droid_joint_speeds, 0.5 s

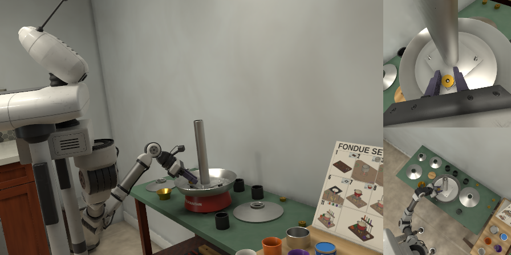R joints -110 44 62 121 111 87 18, 607 341 118, 71 -9 -69, -13 -99 -1, 30. Torso joints 564. Base. Camera 343 -1229 652, 17 97 -19, 97 -20 -11

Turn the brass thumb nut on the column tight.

[-0.16, -0.06, 0.01, 0.09, -0.05, 0.08, 0.06, 0.73, 0.000, 0.000, 0.000, 0.000]
